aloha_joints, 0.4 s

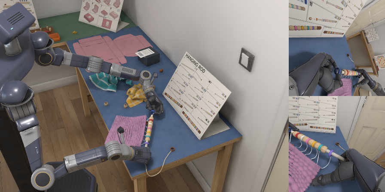R joints 60 41 -76 84 52 -46 22, 577 -187 784, 9 47 -88, 100 -4 8, 36, tips 60 -13 115, 21 42 64, 5 33 87, -9 37 59, -15 24 69. L joints 23 61 -70 31 128 -64 18, 633 50 848, -33 -93 -13, -81 21 54, 9, tips 18 -29 107, 18 -63 109, 6 -44 65, -10 -42 57, -21 -41 52. Torso joints 524. Base. Camera 570 -1165 1953, 1 78 -63, 100 -4 -2
[0.398, 1.064, -1.227, 0.547, 2.226, -1.114, 0.309, 0.10, 0.018, -0.029, 0.107, 0.018, -0.063, 0.109, 0.006, -0.044, 0.065, -0.010, -0.042, 0.057, -0.021, -0.041, 0.052, 1.043, 0.713, -1.334, 1.464, 0.908, -0.804, 0.381, 0.37, 0.060, -0.013, 0.115, 0.021, 0.042, 0.064, 0.005, 0.033, 0.087, -0.009, 0.037, 0.059, -0.015, 0.024, 0.069, 0.524, 0.000, 0.000, 0.000]

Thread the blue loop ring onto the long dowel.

[0.446, 1.029, -1.235, 0.639, 2.208, -1.040, 0.357, 0.00, 0.018, -0.032, 0.105, 0.019, -0.057, 0.106, 0.006, -0.044, 0.065, -0.011, -0.042, 0.057, -0.021, -0.041, 0.053, 1.045, 0.710, -1.335, 1.463, 0.909, -0.802, 0.378, 0.37, 0.060, -0.013, 0.116, 0.021, 0.042, 0.063, 0.005, 0.033, 0.088, -0.010, 0.040, 0.057, -0.013, 0.024, 0.068, 0.524, 0.000, 0.000, 0.000]
